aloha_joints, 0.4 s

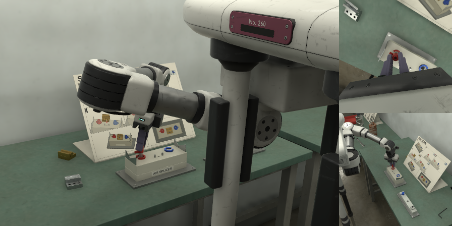R joints -89 108 88 138 88 80 -98, 576 139 103, 14 15 -98, 75 -66 0, 16. Torso joints 654. Base. Camera -458 577 595, 84 -43 -33, -45 -89 2
[-1.561, 1.881, 1.533, 2.403, 1.543, 1.389, -1.710, 0.15, 0.654, 0.000, 0.000, 0.000]

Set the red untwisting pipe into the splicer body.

[-1.553, 1.870, 1.565, 2.408, 1.576, 1.376, -1.721, 0.00, 0.654, 0.000, 0.000, 0.000]
